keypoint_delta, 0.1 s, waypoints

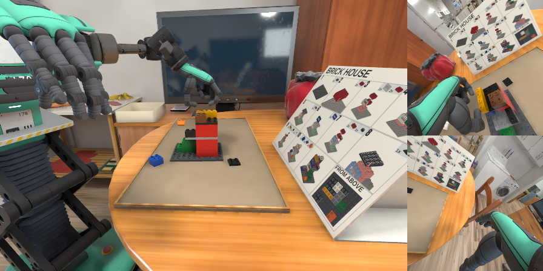R -182 48 273, 0 100 0, 91 0 -43, 96, tips 15 -12 123, 21 106 124, 4 107 126, -13 107 122, -28 104 102. L -6 134 619, 3 100 1, -99 3 -10, 20, tips 17 -22 106, 17 -71 107, 6 -44 74, -10 -41 65, -21 -39 58. Base. Camera 287, -1 34 94, 100 3 0

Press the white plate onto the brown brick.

R500500500500500500500500501t500500500m500500500r500500500 L505505535501499496499499506t500500500i500500500m500500500r500500501l501500501 B500501500
